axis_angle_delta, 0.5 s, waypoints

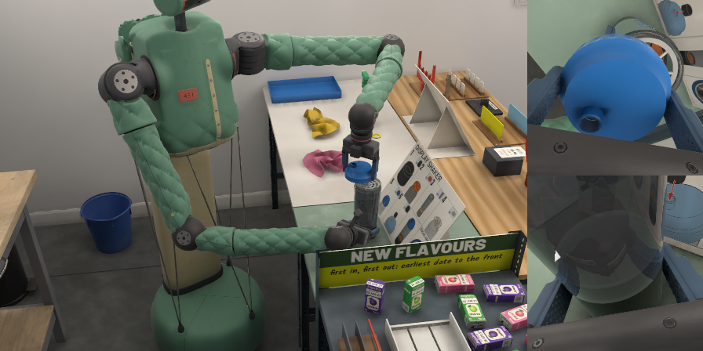R 624 374 831, -34 88 -34, 93 36 -1, 79. L 600 355 1052, 0 0 -100, 92 38 0, 94. Base. Camera 1849 -757 2074, -73 43 -53, 53 85 -4

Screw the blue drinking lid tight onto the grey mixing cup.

right position: 0.0 0.0 0.0; rotation: 0.31 0.09 0.95 0.1; gripper: 7.3
left position: 0.9 0.6 -0.4; rotation: -0.66 0.34 0.67 0.1; gripper: 8.6
base: 0.0 0.0 0.0
